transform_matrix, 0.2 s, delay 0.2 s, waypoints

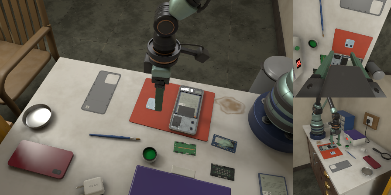R 278 -202 88, 0 0 -100, -64 -77 0, 56. Camera 504 103 582, -31 -52 -80, -86 51 0
matrix: 0.768 -0.641 -0.001 0.278 -0.641 -0.768 0.001 -0.202 -0.002 0.000 -1.000 0.088; gripper: 0.056

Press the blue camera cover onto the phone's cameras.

matrix: 0.686 -0.728 0.006 0.271 -0.728 -0.686 -0.003 -0.241 0.007 -0.002 -1.000 0.038
